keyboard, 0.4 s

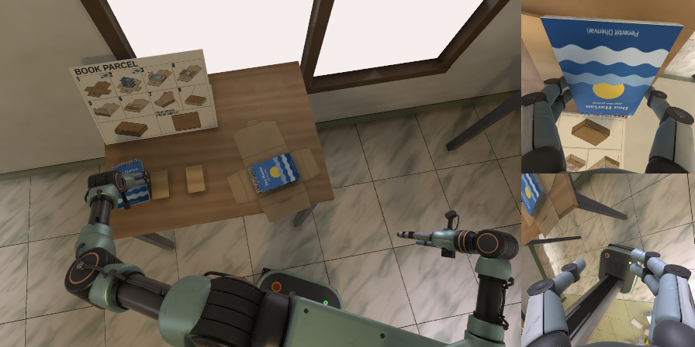R 474 1007 136, -44 87 20, 88 47 -7, 65, tips 0 -41 146, 12 40 147, -12 40 147. L -433 1095 331, -10 95 31, -95 0 -31, 101, tips 0 60 147, 12 -59 147, -12 -59 147. Base. Camera 1151, 1 95 32, 100 -2 0

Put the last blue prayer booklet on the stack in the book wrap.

L> d78 r9 w8 q14 x15
